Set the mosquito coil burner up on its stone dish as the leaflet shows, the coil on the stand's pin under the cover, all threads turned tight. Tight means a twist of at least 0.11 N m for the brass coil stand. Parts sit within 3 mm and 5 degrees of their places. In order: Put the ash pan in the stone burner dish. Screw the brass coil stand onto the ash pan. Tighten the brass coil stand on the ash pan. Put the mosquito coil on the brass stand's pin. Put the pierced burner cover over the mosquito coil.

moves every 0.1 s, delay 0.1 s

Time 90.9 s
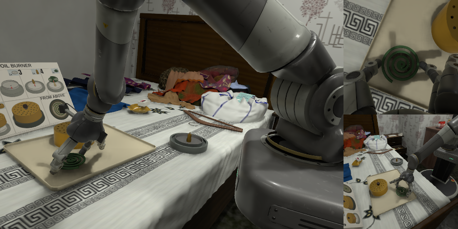C517 R434598416459590515530498595100t500436676i530620661m500560678r470623658e492464343

R501491501t500506500i500498501m500495500r500492506
R503482504500501501500i500501499m500494500r500492506
R511476515500505500500i500502498r500492505
R521474528500508500500r500494504
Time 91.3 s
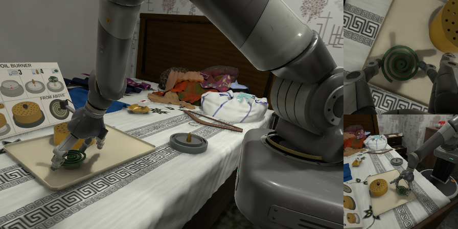C517 R435594416458590515531498595096t500438676i530611668m500558678r470613666e494461344

R530477538500511500500i500504497r500495503
R535483542500513500500e506490513
R537488543500513500500e503494514
R538491543500513500500
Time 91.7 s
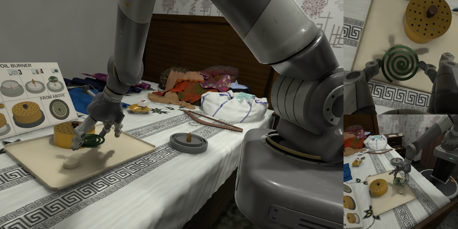C517 R448584431461590522545498589096t500438676i530610669m500558678r470606670e499454348

R540492542500513499500
R542494540500513499500
R544495538500513500500
R544496537500513500500
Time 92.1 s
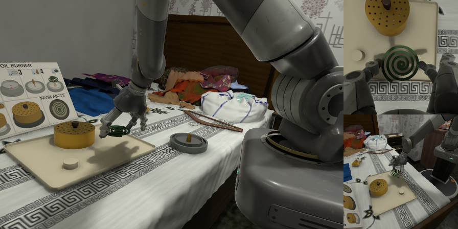C517 R467580449466590528562499578096t500438676i530610669m500558678r470606671e500452356

R546497535500514500500
R547498534500514499500e499504517
R548498533501514499500e498505518
R548499531501514500500e499504521
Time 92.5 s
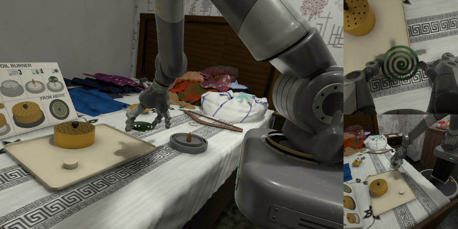C517 R488579464473590534577499564096t500438676i530610669m500558678r470606671e502452365

R550500530500513500500e500504523
R551501528500513499500e501506525
R551503526500514499500
R551504524501514500500
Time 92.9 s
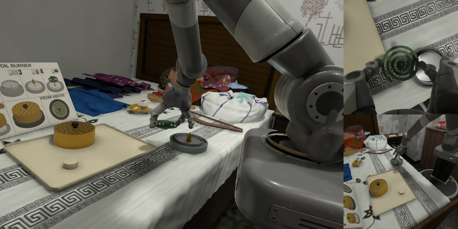C517 R511579476481590539588499547096t500438676i530610669m500558678r470606671e502454376

R547506521501513500500
R539508516500511500500
R524511509500506499500
R510511504500502499500
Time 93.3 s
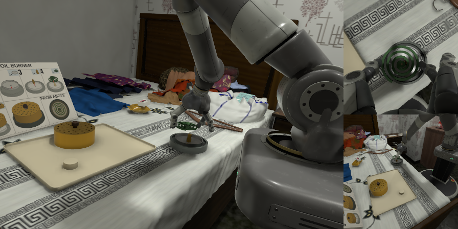C517 R532582485488590542596499529096t500438676i530610669m500558678r470606671e504458387

R502509501
R500506500
R500503499
hold
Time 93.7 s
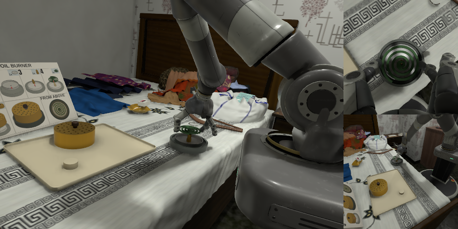C517 R534586486489590543596499527096t500438676i530610669m500558678r470606671e503461391

R500501500
hold
hold
hold
